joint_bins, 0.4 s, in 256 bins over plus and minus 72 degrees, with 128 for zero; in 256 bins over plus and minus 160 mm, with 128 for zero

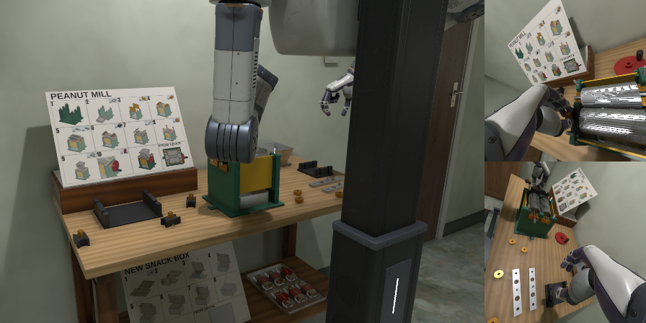R joints 16 87 -48 106 115 -34 -60, 406 -389 1048, 0 0 -100, 58 82 1, 39, tips 15 20 124, 23 73 125, 6 73 125, -10 41 66, -22 39 59. L joints -2 6 -45 115 -35 -98 68, 387 69 984, 2 1 -100, -85 -52 -2, 7, tips 15 -35 124, 24 -57 125, 7 -56 125, -10 -42 59, -21 -40 54. Torso joints 929. Base. Camera -586 644 1261, 81 -52 -28, -54 -84 1

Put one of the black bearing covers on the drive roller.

128 128 128 128 128 128 128 102 128 128 128 128 128 128 128 128 128 128 128 128 128 128 128 127 129 128 123 128 133 131 9 128 128 128 128 128 128 128 127 128 128 128 130 128 129 130 128 128 128 128
